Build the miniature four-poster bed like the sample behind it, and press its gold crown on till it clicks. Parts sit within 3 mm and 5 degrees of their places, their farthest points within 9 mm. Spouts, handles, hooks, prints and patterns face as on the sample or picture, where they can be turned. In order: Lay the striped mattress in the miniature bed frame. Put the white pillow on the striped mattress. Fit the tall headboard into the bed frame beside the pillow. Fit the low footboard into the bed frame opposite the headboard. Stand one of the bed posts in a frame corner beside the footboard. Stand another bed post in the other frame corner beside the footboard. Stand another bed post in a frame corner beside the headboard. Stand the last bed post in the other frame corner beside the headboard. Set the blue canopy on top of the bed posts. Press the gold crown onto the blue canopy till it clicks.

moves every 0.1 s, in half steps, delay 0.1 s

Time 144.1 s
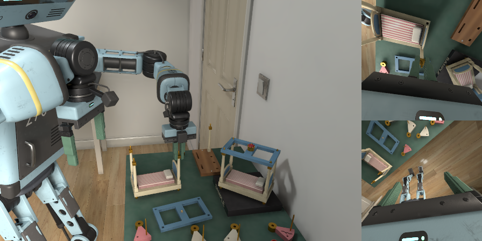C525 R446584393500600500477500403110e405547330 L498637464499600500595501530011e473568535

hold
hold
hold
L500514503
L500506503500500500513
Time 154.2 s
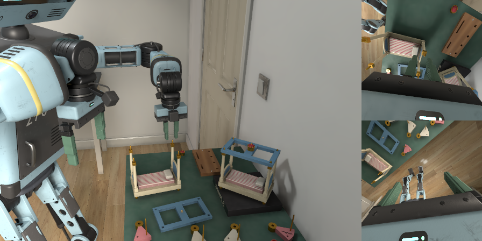C525 R447584393500600500477500403110e405547330 L490626479500600501595500530033e468562552

L471528417500498500500
L478540409
L493542409
L513542409500498500500
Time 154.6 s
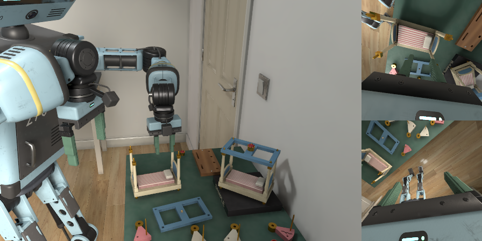C525 R447584393500600500477500403110e405547330 L485633460499600501595500531041e473567535

L529544412
L544544418497498500500
L552548425497498500500
L550558433499498498500
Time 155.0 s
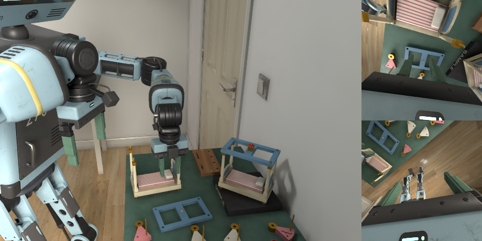C525 R447584393500600500477500403110e405547330 L494643442499600500594501533041e473573514

L545568443499498498500
L532580462499498498500
L519586481499498498500
L511572495
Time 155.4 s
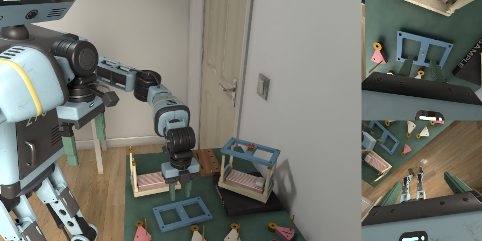C525 R447584393500600500477500403110e405547330 L500659432499600500594501535041e467583499

L504548499
L501524502
hold
hold
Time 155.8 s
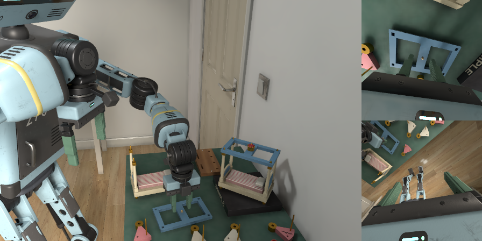C525 R447584393500600500477500403110e405547330 L501666432500600500594500535041e466586496

L500500500
L500502500
L502508499
L503516500
L503522500
